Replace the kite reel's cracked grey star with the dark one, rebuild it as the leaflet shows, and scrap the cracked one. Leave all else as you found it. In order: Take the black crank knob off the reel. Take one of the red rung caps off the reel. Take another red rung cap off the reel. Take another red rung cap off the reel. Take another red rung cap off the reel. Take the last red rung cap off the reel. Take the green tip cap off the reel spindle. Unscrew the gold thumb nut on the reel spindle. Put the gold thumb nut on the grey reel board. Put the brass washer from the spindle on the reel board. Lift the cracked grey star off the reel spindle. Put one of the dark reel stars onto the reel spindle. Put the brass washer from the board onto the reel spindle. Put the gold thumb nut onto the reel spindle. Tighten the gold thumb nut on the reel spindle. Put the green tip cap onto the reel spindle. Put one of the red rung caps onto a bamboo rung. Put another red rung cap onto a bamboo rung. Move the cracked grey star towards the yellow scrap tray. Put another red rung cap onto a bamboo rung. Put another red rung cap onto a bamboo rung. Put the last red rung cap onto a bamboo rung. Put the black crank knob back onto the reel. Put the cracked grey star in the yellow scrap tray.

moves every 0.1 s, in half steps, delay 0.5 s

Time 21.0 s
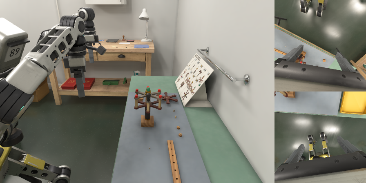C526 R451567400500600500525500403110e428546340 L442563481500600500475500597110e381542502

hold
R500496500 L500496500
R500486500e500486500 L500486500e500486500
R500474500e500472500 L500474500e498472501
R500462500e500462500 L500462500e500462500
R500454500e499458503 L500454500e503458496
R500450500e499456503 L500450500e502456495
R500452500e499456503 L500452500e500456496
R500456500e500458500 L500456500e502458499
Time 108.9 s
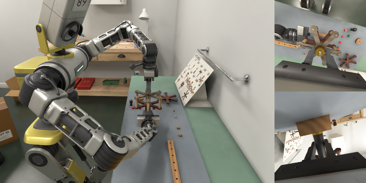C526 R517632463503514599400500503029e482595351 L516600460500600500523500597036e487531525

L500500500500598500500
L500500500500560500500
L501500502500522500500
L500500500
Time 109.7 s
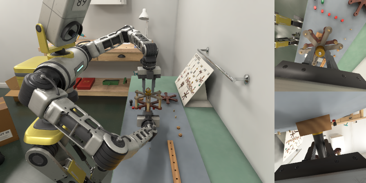C526 R517632463503514599400500503029e482595351 L516600460500600500600500508036e488537526

hold
L500500500500492500500
L500500500500456500500e498490496
L500500500500416500500
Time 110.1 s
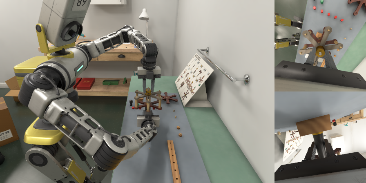C526 R517632463503514599400500503029e482595351 L516600460500600500600500509029e488537526

L502500499500396500500
L502500499500392500500e496482493
L500500500500392500500
L500500500502392499500
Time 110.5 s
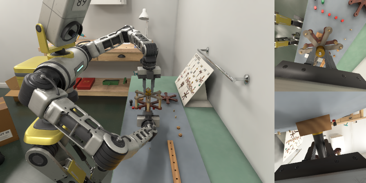C526 R517632463503514599400500503029e482595351 L516600460500600500598500522029e488536526

L500500500502392499500e496482493
L501500502500392500500
L501500502500392500500e495480494
L501500502502392499500
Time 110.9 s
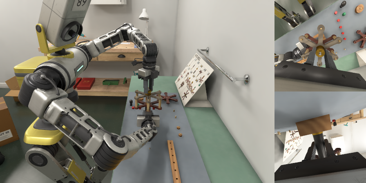C526 R516632463503514599400500503029e482595351 L516600460500600500553500585029e487533525

L500500500502392499500
L500500500502392499500e493478490
L500500500500392500500
L500500500500398500500
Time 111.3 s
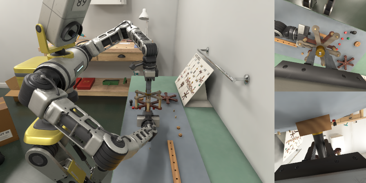C526 R516632463503514599400500503029e482595351 L516600460500600500485500599029e487530524

L501496502500436500500
L500494500
L500494500500496500500
Le498492496
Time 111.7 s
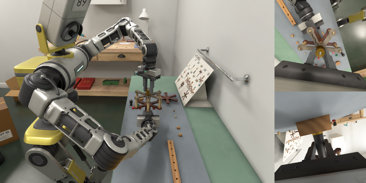C526 R516632463503514599400500503029e482595351 L516600460500600500413500549029e485525522

hold
hold
L500490500
L501478502
